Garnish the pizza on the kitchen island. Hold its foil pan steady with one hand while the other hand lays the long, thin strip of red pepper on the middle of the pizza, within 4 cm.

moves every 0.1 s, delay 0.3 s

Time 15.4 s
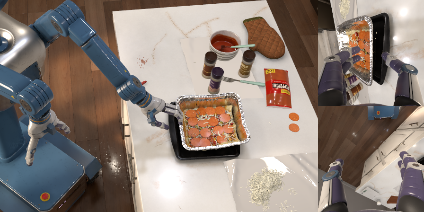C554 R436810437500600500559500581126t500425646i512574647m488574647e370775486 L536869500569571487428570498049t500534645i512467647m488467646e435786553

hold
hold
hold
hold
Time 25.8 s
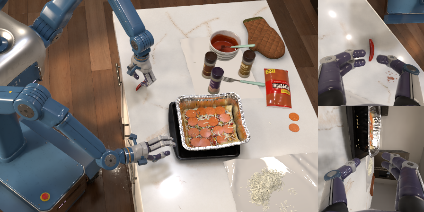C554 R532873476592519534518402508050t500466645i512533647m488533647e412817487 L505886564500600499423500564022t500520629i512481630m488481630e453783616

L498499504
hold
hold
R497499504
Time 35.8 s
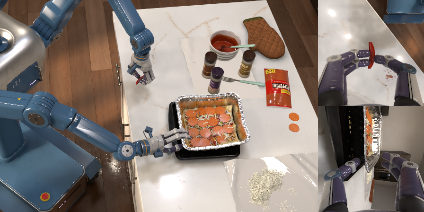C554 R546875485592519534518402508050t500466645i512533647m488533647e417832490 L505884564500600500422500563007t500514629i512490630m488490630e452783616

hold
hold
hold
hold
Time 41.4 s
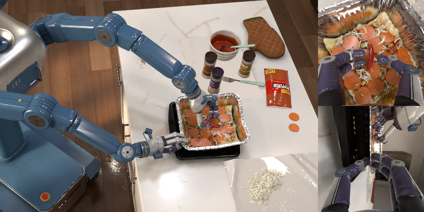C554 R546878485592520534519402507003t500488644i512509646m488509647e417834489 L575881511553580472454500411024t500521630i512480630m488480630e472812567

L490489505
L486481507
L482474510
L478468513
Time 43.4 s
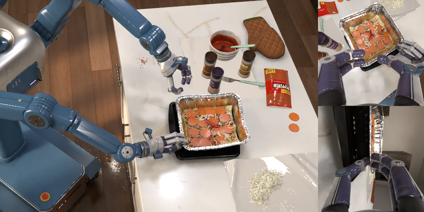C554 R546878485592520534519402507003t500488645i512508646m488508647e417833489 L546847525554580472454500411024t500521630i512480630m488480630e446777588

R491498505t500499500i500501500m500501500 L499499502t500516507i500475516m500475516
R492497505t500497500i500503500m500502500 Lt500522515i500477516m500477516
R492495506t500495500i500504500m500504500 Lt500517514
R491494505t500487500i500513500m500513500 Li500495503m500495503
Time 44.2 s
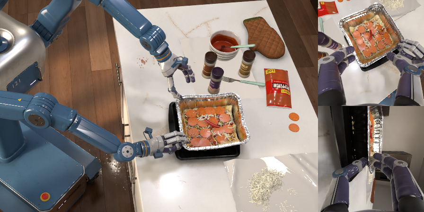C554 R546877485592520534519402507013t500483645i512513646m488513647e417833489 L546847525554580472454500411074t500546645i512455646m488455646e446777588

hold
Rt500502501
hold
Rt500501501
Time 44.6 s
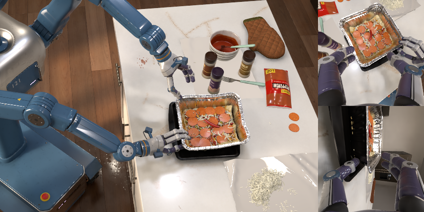C554 R546876485592520534519402507051t500464645i512532646m488532647e417832489 L546847525554580472454500411075t500547646i512454646m488454646e446777588

Rt500501500
hold
hold
hold
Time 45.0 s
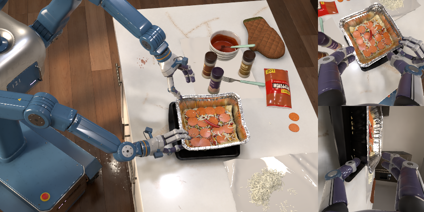C554 R546877485592520534519402507050t500466646i512533646m488533647e417833489 L546847525554580472454500411075t500547646i512454646m488454646e446777588

Rt500499500
hold
hold
hold
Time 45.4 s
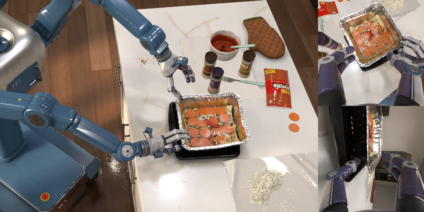C554 R546877485592520534519402507049t500467646i512533646m488533647e417833489 L546847525554580472454500411075t500547646i512454646m488454646e446777588

hold
hold
hold
hold
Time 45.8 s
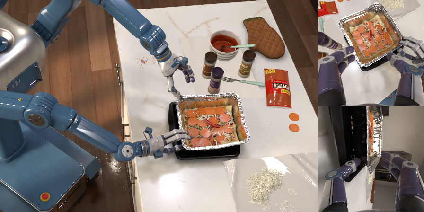C554 R546877485592520534519402507050t500466646i512533646m488533647e417833489 L546847525554580472454500411075t500547646i512454646m488454646e446777588

hold
hold
hold
hold
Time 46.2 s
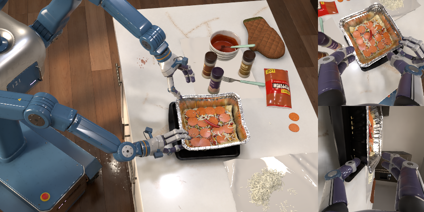C554 R546877485592520534519402507050t500466646i512533646m488533647e417833489 L546847525554580472454500411075t500547646i512454646m488454646e446777588

hold
hold
hold
hold
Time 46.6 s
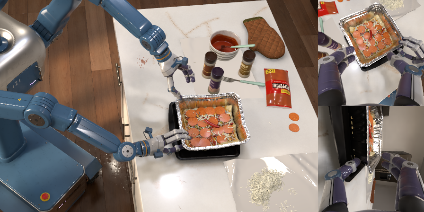C554 R546877485592520534519402507050t500466646i512533646m488533647e417833489 L546847525554580472454500411075t500547646i512454646m488454646e446777588

hold
hold
hold
hold
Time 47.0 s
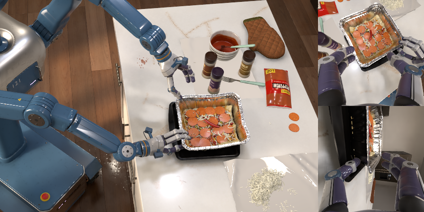C554 R546877485592520534519402507050t500466646i512533646m488533647e417833489 L546847525554580472454500411075t500547646i512454646m488454646e446777588

hold
hold
hold
hold
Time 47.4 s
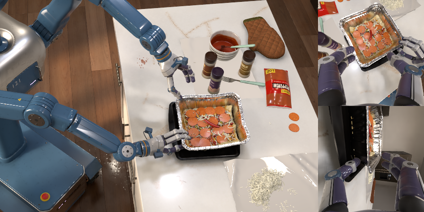C554 R546877485592520534519402507050t500466646i512533646m488533647e417833489 L546847525554580472454500411075t500547646i512454646m488454646e446777588

hold
hold
R487497502
R483494499500500499500
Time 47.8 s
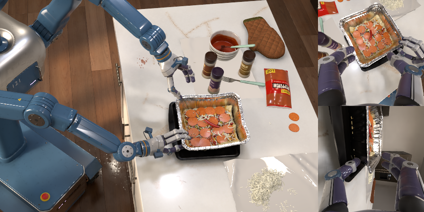C554 R546877485592520534519402507050t500466646i512533646m488533647e417833489 L546847525554580472454500411075t500547646i512454646m488454646e446777588

R478492494
R473492490
R468491485
R465491482
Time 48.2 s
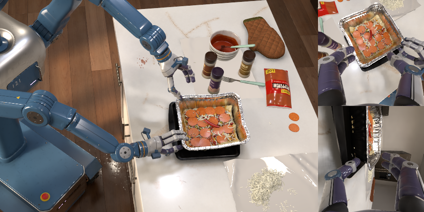C554 R543875483592519534518402507050t500466646i512533646m488533647e417829489 L546847525554580472454500411075t500547646i512454646m488454646e446777588

R464490480500500500500
R464489480
R466488480
R469488481
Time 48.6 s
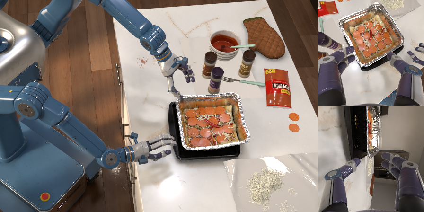C554 R531872475592519533518402507050t500466646i512533646m488533647e412817488 L546847525554580472454500411075t500547646i512454646m488454646e446777588

R474489484
R478490487
R481490489
R485492491
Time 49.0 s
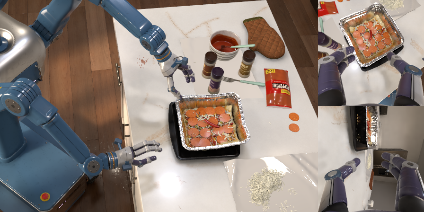C554 R519868467593519533517402507050t500466646i512533646m488533647e406807483 L546847525554580472454500411075t500547646i512454646m488454646e446777588

R490494496
hold
hold
hold
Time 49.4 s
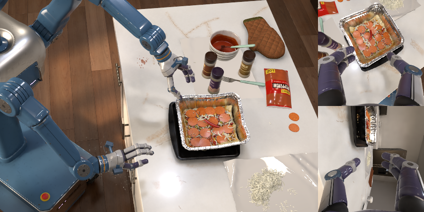C554 R511864461592519533518402507050t500466646i512533646m488533647e401802480 L546847525554580472454500411075t500547646i512454646m488454646e446777588

hold
hold
R498499502
hold
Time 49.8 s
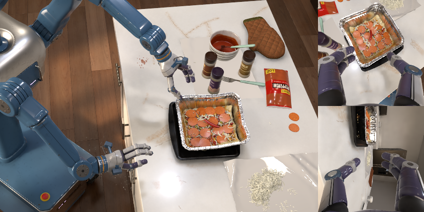C554 R511864461592519533518402507050t500466646i512533646m488533647e400801479 L546847525554580472454500411075t500547646i512454646m488454646e446777588

hold
hold
hold
hold
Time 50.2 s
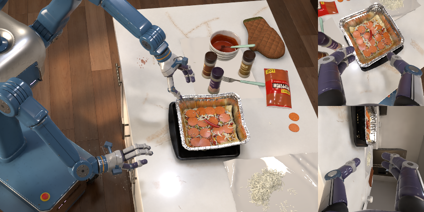C554 R511864461592519533518402507050t500466646i512533646m488533647e400801479 L546847525554580472454500411075t500547646i512454646m488454646e446777588

hold
hold
hold
hold
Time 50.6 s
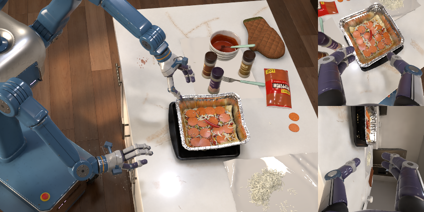C554 R511864461592519533518402507050t500466646i512533646m488533647e400801479 L546847525554580472454500411075t500547646i512454646m488454646e446777588

hold
hold
hold
hold
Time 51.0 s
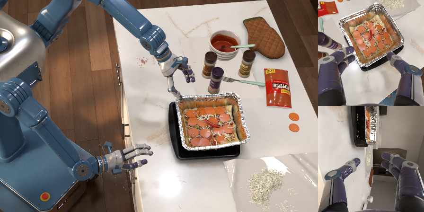C554 R511864461592519533518402507050t500466646i512533646m488533647e400801479 L546847525554580472454500411075t500547646i512454646m488454646e446777588

hold
hold
hold
hold
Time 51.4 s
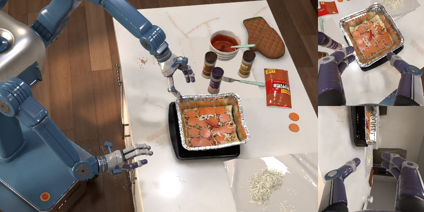C554 R511864461592519533518402507050t500466646i512533646m488533647e400801479 L546847525554580472454500411075t500547646i512454646m488454646e446777588

done
